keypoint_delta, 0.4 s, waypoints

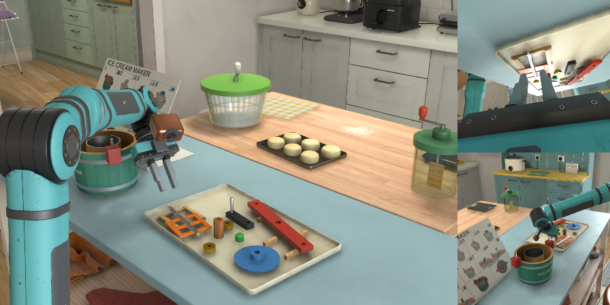R -161 611 1274, 36 78 -52, 83 -1 56, 23. Camera 691, 0 38 92, 100 1 0

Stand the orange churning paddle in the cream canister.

R502557500493497495496498491
